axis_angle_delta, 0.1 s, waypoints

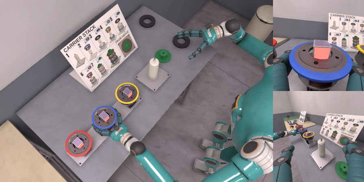R 504 -140 265, 72 63 -30, 65 -76 -3, 126, tips 0 -75 146, 12 74 147, -12 74 147. L 728 328 96, 94 -29 -15, -29 -96 4, 103, tips 0 62 145, 12 -58 147, -12 -58 147. Base. Camera 415 595 1130, 20 -41 -89, -90 -44 0

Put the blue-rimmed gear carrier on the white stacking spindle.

right position: 4.9 -5.4 -2.0; rotation: -0.20 0.23 -0.95 9.7; thumb: 0.0 0.0 0.0
left position: -0.1 0.0 0.0; rotation: 0.95 -0.27 0.17 0.6; gripper: 10.0; thumb: 0.0 0.1 0.0; index: 0.0 1.0 0.0; middle: 0.0 0.5 0.0
base: 0.0 0.0 0.0
